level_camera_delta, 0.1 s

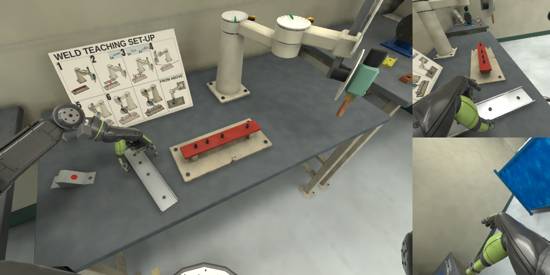R 516 137 195, 71 8 70, 70 -11 -71, 96, tips 15 -12 123, 21 106 124, 4 106 125, -13 107 122, -28 104 102. L -198 524 348, 29 88 -36, -78 1 -62, 51, tips 15 -2 125, 15 -92 125, 6 -44 74, -9 -40 66, -21 -39 60. Base. Head 10 50. Camera 585, 0 77 64, 100 0 0

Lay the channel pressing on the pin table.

R500500500500500500500 L502517497500500500499i500500500m500500500r500500499l499500499 B500500500 E499500
